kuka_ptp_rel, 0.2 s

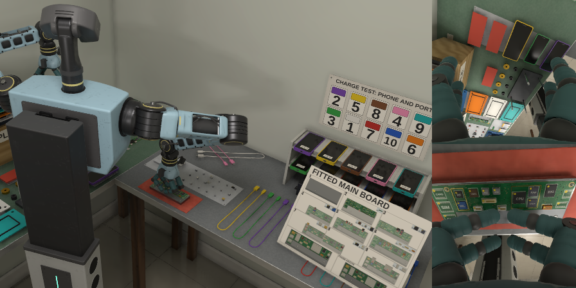R joints 72 61 -117 124 -119 61 3, 290 -213 872, -8 3 -100, -37 -93 0, 7, tips 19 -12 109, 19 11 109, -19 11 109, -19 -11 109. L joints 115 73 -103 113 101 -98 130, 418 320 1177, 0 0 -100, 0 -100 0, 112, tips 19 66 131, 19 -66 131, -19 -66 131, -19 66 131. Torso joints 822. Base. Camera -1015 -670 1982, 83 18 -53, 25 -96 7

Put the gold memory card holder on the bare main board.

R: PTP_REL {A1 -0.33, A2 2.23, A3 0.95, A4 0.27, A5 0.45, A6 -0.33, A7 4.46}
